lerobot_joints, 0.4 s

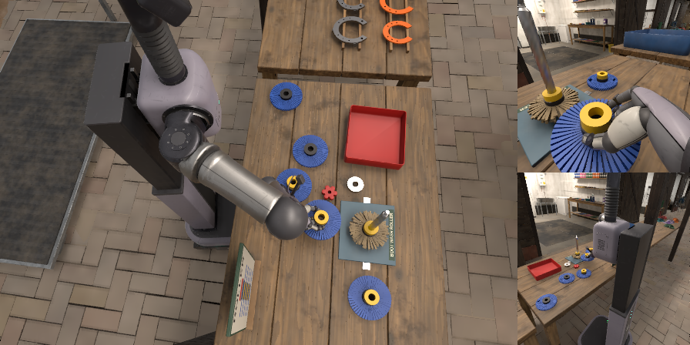R joints 95 40 18 126 9 91 43, 401 -254 96, 74 11 -66, 15 -99 0, 26, tips 13 12 104, 12 64 105, 6 38 53, -9 36 47. Torso joints 846. Base. Camera 282 -510 1141, -6 38 -92, 100 -3 -8
{"j1.pos": 94.8, "j2.pos": 40.4, "j3.pos": 17.8, "j4.pos": 126.1, "j5.pos": 8.7, "j6.pos": 91.3, "j7.pos": 42.6, "grip.pos": 32, "thumb_x.pos": 13.1, "thumb_y.pos": 12.3, "thumb_z.pos": 104.4, "index_x.pos": 11.9, "index_y.pos": 63.8, "index_z.pos": 105.4, "middle_x.pos": 5.5, "middle_y.pos": 38.0, "middle_z.pos": 52.6, "ring_x.pos": -8.8, "ring_y.pos": 36.4, "ring_z.pos": 47.0, "t1.pos": 845.6, "forward.pos": 0.0, "left.pos": 0.0, "turn_left.pos": 0.0}

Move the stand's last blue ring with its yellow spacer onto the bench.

{"j1.pos": 78.7, "j2.pos": 34.6, "j3.pos": 21.7, "j4.pos": 112.2, "j5.pos": 7.0, "j6.pos": 90.4, "j7.pos": 48.3, "grip.pos": 13, "thumb_x.pos": 14.5, "thumb_y.pos": 28.5, "thumb_z.pos": 101.5, "index_x.pos": 14.1, "index_y.pos": 47.0, "index_z.pos": 102.2, "middle_x.pos": 5.5, "middle_y.pos": 38.0, "middle_z.pos": 52.5, "ring_x.pos": -8.8, "ring_y.pos": 35.8, "ring_z.pos": 46.8, "t1.pos": 845.7, "forward.pos": 0.0, "left.pos": -0.2, "turn_left.pos": 0.0}
